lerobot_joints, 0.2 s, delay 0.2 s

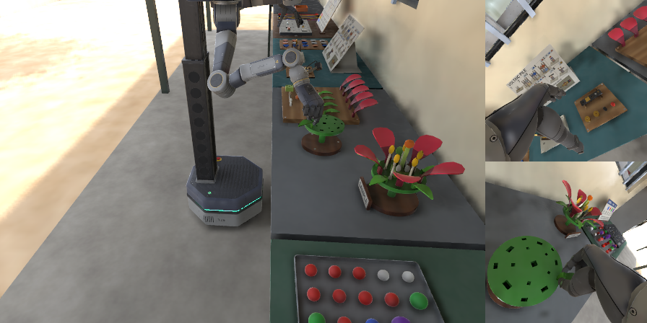R joints 86 46 -64 94 17 -81 40, 435 -553 969, 2 -4 -100, 58 -81 4, 2, tips 15 35 124, 16 59 125, 6 45 63, -10 43 56, -22 42 51. L joints -17 99 82 122 -66 -101 -102, 370 371 1112, -1 0 -100, -100 0 1, 96, tips 15 12 123, 21 -106 124, 4 -106 125, -13 -107 122, -28 -104 102. Torso joints 649. Base. Camera 272 -1591 1519, -8 81 -58, 100 9 -2
{"right_j1.pos": 85.6, "right_j2.pos": 45.6, "right_j3.pos": -64.3, "right_j4.pos": 93.7, "right_j5.pos": 17.2, "right_j6.pos": -81.0, "right_j7.pos": 40.0, "right_grip.pos": 2, "right_thumb_x.pos": 15.4, "right_thumb_y.pos": 35.4, "right_thumb_z.pos": 124.3, "right_index_x.pos": 16.1, "right_index_y.pos": 59.3, "right_index_z.pos": 125.1, "right_middle_x.pos": 6.5, "right_middle_y.pos": 45.2, "right_middle_z.pos": 62.5, "right_ring_x.pos": -9.8, "right_ring_y.pos": 43.3, "right_ring_z.pos": 55.5, "right_little_x.pos": -21.9, "right_little_y.pos": 41.6, "right_little_z.pos": 51.0, "left_j1.pos": -17.0, "left_j2.pos": 98.7, "left_j3.pos": 81.7, "left_j4.pos": 122.4, "left_j5.pos": -66.0, "left_j6.pos": -101.5, "left_j7.pos": -101.7, "left_grip.pos": 100, "left_thumb_x.pos": 15.1, "left_thumb_y.pos": 12.0, "left_thumb_z.pos": 123.1, "left_index_x.pos": 21.1, "left_index_y.pos": -105.7, "left_index_z.pos": 124.2, "left_middle_x.pos": 4.0, "left_middle_y.pos": -106.2, "left_middle_z.pos": 125.3, "left_ring_x.pos": -12.5, "left_ring_y.pos": -106.9, "left_ring_z.pos": 121.5, "left_little_x.pos": -28.1, "left_little_y.pos": -104.4, "left_little_z.pos": 102.2, "t1.pos": 649.3, "forward.pos": 0.0, "left.pos": 0.0, "turn_left.pos": 0.0}

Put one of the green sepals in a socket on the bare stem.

{"right_j1.pos": 85.5, "right_j2.pos": 44.6, "right_j3.pos": -64.9, "right_j4.pos": 93.0, "right_j5.pos": 15.7, "right_j6.pos": -80.2, "right_j7.pos": 40.6, "right_grip.pos": 0, "right_thumb_x.pos": 16.0, "right_thumb_y.pos": 46.9, "right_thumb_z.pos": 120.5, "right_index_x.pos": 17.6, "right_index_y.pos": 49.2, "right_index_z.pos": 121.6, "right_middle_x.pos": 6.5, "right_middle_y.pos": 45.2, "right_middle_z.pos": 62.4, "right_ring_x.pos": -9.9, "right_ring_y.pos": 43.5, "right_ring_z.pos": 55.3, "right_little_x.pos": -21.5, "right_little_y.pos": 41.6, "right_little_z.pos": 51.0, "left_j1.pos": -17.0, "left_j2.pos": 98.7, "left_j3.pos": 81.7, "left_j4.pos": 122.4, "left_j5.pos": -66.0, "left_j6.pos": -101.5, "left_j7.pos": -101.7, "left_grip.pos": 100, "left_thumb_x.pos": 15.1, "left_thumb_y.pos": 12.0, "left_thumb_z.pos": 123.1, "left_index_x.pos": 21.1, "left_index_y.pos": -105.7, "left_index_z.pos": 124.2, "left_middle_x.pos": 4.0, "left_middle_y.pos": -106.2, "left_middle_z.pos": 125.3, "left_ring_x.pos": -12.5, "left_ring_y.pos": -106.9, "left_ring_z.pos": 121.5, "left_little_x.pos": -28.1, "left_little_y.pos": -104.4, "left_little_z.pos": 102.2, "t1.pos": 649.3, "forward.pos": -0.2, "left.pos": -0.2, "turn_left.pos": 0.0}
